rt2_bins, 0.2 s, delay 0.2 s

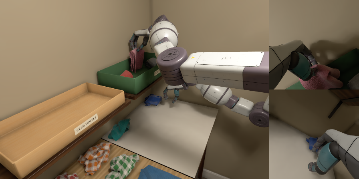R 739 -325 880, 20 1 -98, 98 0 20, 40, tips 22 28 153, 30 88 154, 5 89 154. L 923 -169 1287, 41 4 -91, -91 -8 -41, 5, tips 19 -47 151, 30 -73 154, 6 -73 154. Base. Camera 200 774 1518, 57 -71 -41, -79 -61 -5

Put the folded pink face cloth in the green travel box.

0 128 128 128 128 128 128 169 128 128 128 128 128 128 128 128 128 120 127 119 127 134 128 255 128 128 128 128 128 128 128 128 128 128 128 128
